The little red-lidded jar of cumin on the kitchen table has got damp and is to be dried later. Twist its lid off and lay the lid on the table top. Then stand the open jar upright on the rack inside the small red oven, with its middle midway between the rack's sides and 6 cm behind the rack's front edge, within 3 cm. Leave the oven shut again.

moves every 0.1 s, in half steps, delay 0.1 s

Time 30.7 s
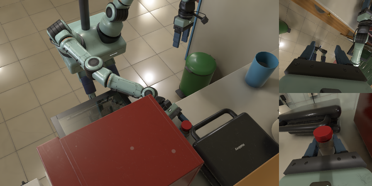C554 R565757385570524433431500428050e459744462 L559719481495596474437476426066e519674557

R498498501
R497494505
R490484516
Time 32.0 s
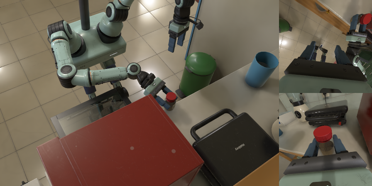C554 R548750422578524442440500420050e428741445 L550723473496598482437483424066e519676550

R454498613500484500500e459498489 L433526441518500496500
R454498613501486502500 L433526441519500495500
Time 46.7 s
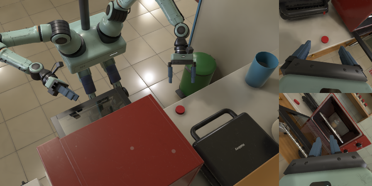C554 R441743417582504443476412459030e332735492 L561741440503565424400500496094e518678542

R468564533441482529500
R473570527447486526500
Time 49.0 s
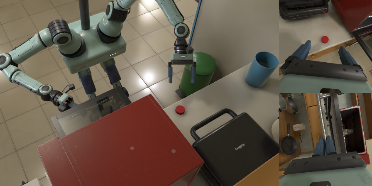C554 R449771415587500451500400500012e337768488 L561741440503565424400500496094e518678542

R499430498509500505500
R502416496511500507500
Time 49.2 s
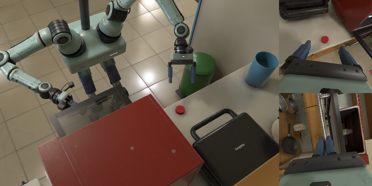C554 R449766415587503451502400497012e336756485 L561741440503565424400500496094e518678542

R506406488511500507500
R510398480512500509500
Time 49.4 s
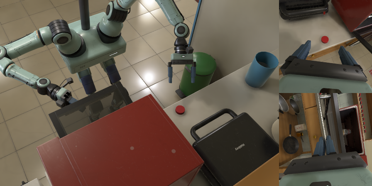C554 R449758415587507451504400493012e335743484 L561741440503565424400500496094e518678542

R517390469513500507500
R523386459515500509500
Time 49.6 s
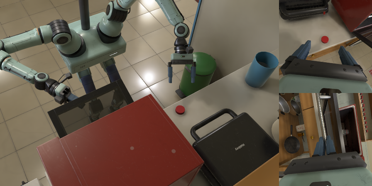C554 R450752415587511451507401489012e336736483 L561741440503565424400500496094e518678542

R529388447515500509500
R537394438516502510500
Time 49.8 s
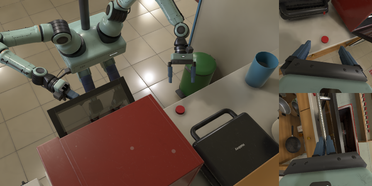C554 R451742412587516453510402484012e340722482 L561741440503565424400500496094e518678542

R543402428516500510500
R548412422516502510500
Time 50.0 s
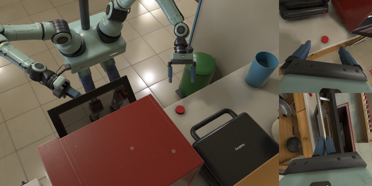C554 R454732407586521453513403479012e346709481 L561741440503565424400500496094e518678542

R550426418515502509500
R550438415513502507500
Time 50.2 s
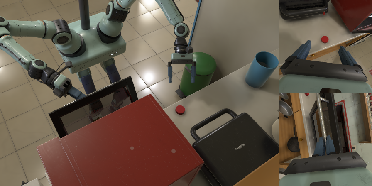C554 R458723401585527455516405474012e356699479 L561740440503565424400500496094e518678542

R548452419512500509500
R546462423511500507500
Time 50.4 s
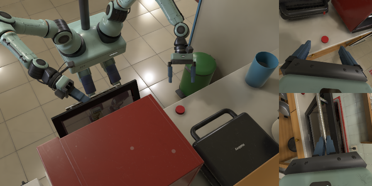C554 R463717394584532456519407469012e365692476 L561741440503565424400500496094e518678542

R539472434511500507500
R532482444508502507500
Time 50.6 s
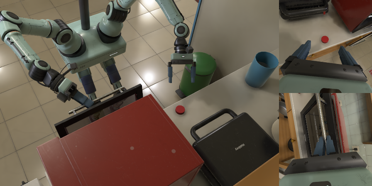C554 R467713387583535458521409466012e374690472 L561741440503565424400500496094e518678542

R525488457505502503500
R518494471
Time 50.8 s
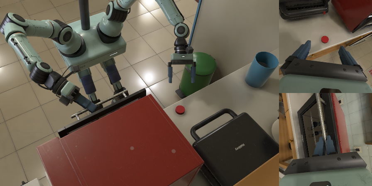C554 R470711382582539459524411462012e381690469 L561741440503565424400500496094e518678542

R508498484500500500500
R502500493500500500520
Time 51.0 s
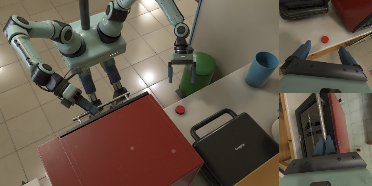C554 R472710379582540459524411461012e384691466 L561741440503565424400500496094e518678542

hold
hold
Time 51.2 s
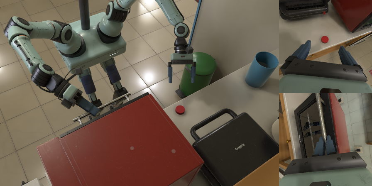C554 R472710379582540459524411461014e385691466 L561741440503565424400500496094e518678542

hold
hold
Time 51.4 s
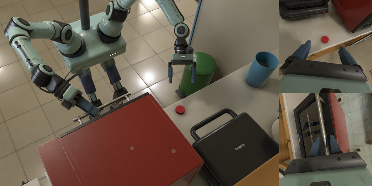C554 R472710378582540459524411461032e385692465 L561741439503565424400500496094e518678542

hold
hold
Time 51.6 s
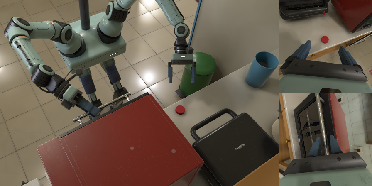C554 R472710378582540459524411461032e385692465 L561741440503565424400500496094e518678542

R497498502
R492496506
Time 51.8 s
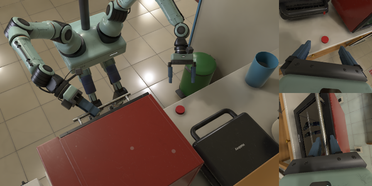C554 R473710378582540459524411461032e385692465 L561741440503565424400500496094e518678542

R481492515
R469488525500500500508
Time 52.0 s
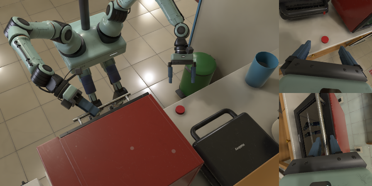C554 R472710378582540459524411461032e384691466 L561741440503565424400500496094e518678542

R454484536e462478540
R444480542500500500531
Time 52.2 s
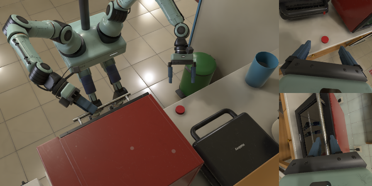C554 R470709380582540459524411461040e382690468 L561741439503565424400500496094e518678542

R439478545
R440478547500500500525
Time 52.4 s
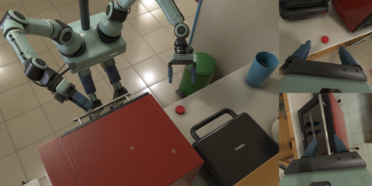C554 R465707384582540459524411461069e378687473 L561741440503565424400500496094e518678542

R449482542
R457484536
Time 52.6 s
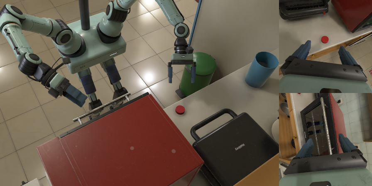C554 R459705388582540458524411461094e375684478 L561741440503565424400500496094e518678542

R470488523500498500500
R483494514
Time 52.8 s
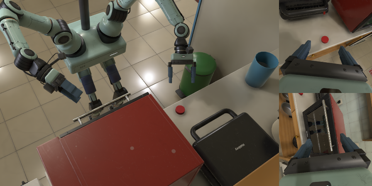C554 R455704392582540458524411461094e373683483 L561741440503565424400500496094e518678542

hold
R498500501
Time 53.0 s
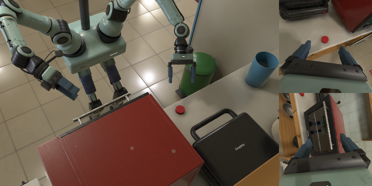C554 R453703393582540459524411462094e371682484 L561741440503565424400500496094e518678542

hold
hold
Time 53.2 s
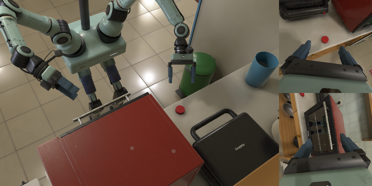C554 R453703393582540459524411462094e371682484 L561741440503565424400500496094e518678542

hold
hold
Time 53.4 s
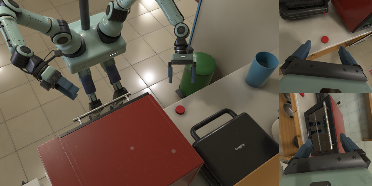C554 R453703393582540459524411462094e371682484 L561741440503565424400500496094e518678542

hold
hold
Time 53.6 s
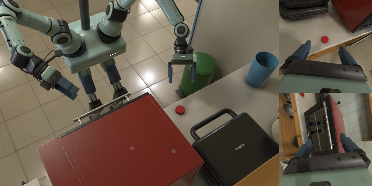C554 R453703393582540459524411462094e371682484 L561741440503565424400500496094e518678542

hold
hold
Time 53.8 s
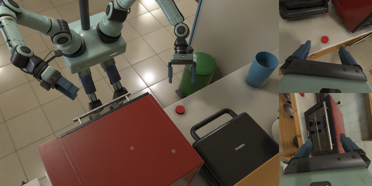C554 R453703393582540459524411462094e371682484 L561741440503565424400500496094e518678542

done
